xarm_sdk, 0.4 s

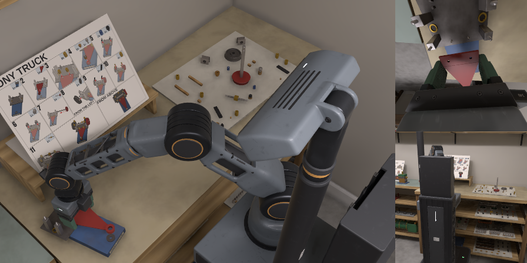R 466 338 97, 0 0 -100, 26 -97 0, 68. Base. Camera -205 616 1186, 43 -49 -76, -75 -66 0
arm.set_servo_cartesian([465.7, 338.3, 96.6, 179.9, 0.3, 15.2])
arm.set_gripper_position(611)
base.move(0.0, 0.0, 0.0)

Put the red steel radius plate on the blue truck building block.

arm.set_servo_cartesian([465.0, 336.7, 61.2, 179.9, 0.4, 15.2])
arm.set_gripper_position(523)
